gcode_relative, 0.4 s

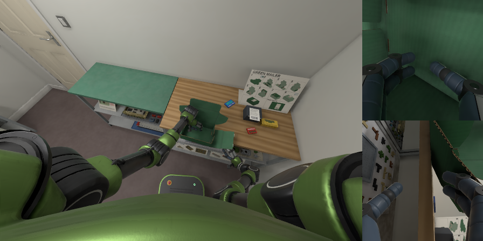R 388 -317 787, 82 56 -9, 8 5 100, 59, tips 0 -39 146, 12 37 147, -12 38 147. L 525 -105 828, -9 -57 -82, 13 81 -58, 21, tips 0 19 145, 12 -19 146, -12 -18 147. Base. Camera 94 2 1702, 50 3 -87, 7 -100 0

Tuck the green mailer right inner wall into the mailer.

T1 G91 G1 X12.2 Y39.2 Z56.7 A-3.2 B3.6 C13.7 S59.9
T1 M100 (index) 0.0 0.3 -0.7
T2 G91 G1 X0.0 Y0.0 Z0.0 A0.0 B0.0 C0.0 S53.3
